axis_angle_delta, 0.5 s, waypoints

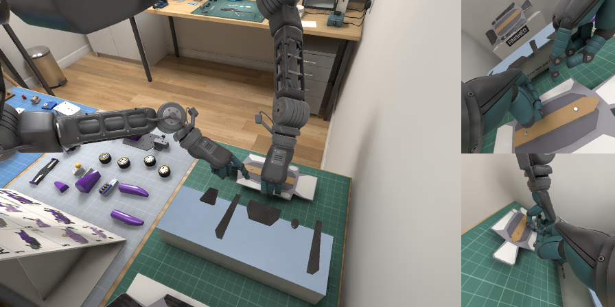R 277 -71 901, 21 -1 -98, 97 -10 21, 0, tips 33 78 94, 29 110 121, 5 40 64, -10 38 59. L 401 -56 877, 0 -5 -100, -5 100 -5, 0, tips 18 -37 106, 19 -57 108, 6 -44 74, -10 -40 66. Base. Camera 468 -461 1470, -27 62 -74, 92 38 -2

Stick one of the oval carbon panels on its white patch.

right thumb: 0.0 0.0 0.0; index: 0.0 0.0 0.0; middle: 0.0 0.0 0.0; ring: 0.0 -0.1 0.1
left position: -0.9 0.0 -0.1; thumb: 0.0 0.0 0.0; index: 0.0 0.0 0.0; middle: 0.0 0.0 0.0; ring: 0.0 0.0 0.0
base: 0.0 0.0 0.0
